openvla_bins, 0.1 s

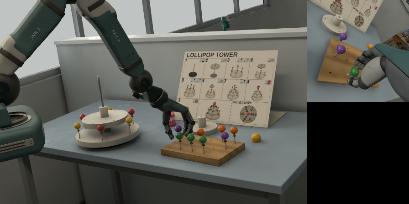R 84 106 1568, 12 96 26, 92 -21 34, 34, tips 15 22 124, 21 71 125, 3 71 125. Base. Camera 598, -13 -96 -26

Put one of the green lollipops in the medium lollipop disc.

128 128 128 128 128 128 90 128 128 128 128 128 128 128 128 128 128 128 128
